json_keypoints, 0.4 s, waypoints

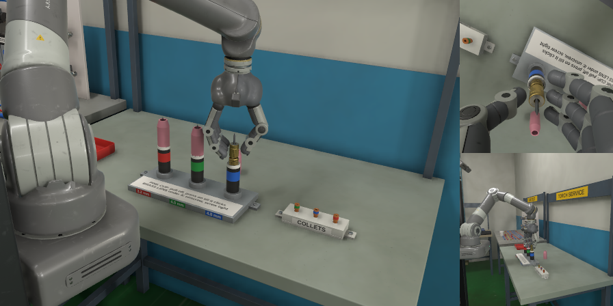R 512 14 150, 0 0 -100, -58 81 0, 28, tips 0 -26 176, 30 24 178, 0 25 178, -30 24 178. Camera -243 -601 570, 70 58 -41, 65 -76 3
{"arm": {"points": [511.7, 13.6, 269.8, 526.0, -5.6, 149.8, 498.0, 33.2, 149.8], "thumb": [0.0, -26.5, 175.5], "index": [30.3, 23.9, 177.7], "middle": [0.0, 24.7, 178.4], "ring": [-30.3, 23.6, 177.7]}}

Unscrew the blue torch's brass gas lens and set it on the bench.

{"arm": {"points": [512.2, 14.1, 269.2, 524.7, -2.7, 149.2, 500.0, 30.9, 149.2], "thumb": [0.0, -24.5, 175.5], "index": [30.3, 24.9, 177.7], "middle": [0.0, 23.7, 177.4], "ring": [-30.3, 24.6, 177.7]}}
